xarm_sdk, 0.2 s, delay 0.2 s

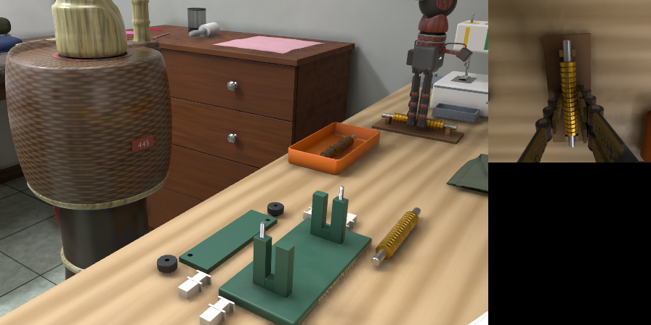R 632 536 40, 0 -1 -100, 10 -99 1, 23. Camera 1055 -620 383, -61 70 -38, 75 66 1
arm.set_servo_cartesian([632.5, 535.9, 39.5, 179.5, 0.2, 6.0])
arm.set_gripper_position(147)

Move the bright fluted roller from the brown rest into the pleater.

arm.set_servo_cartesian([633.4, 534.3, 66.5, 179.8, 0.6, 5.5])
arm.set_gripper_position(90)
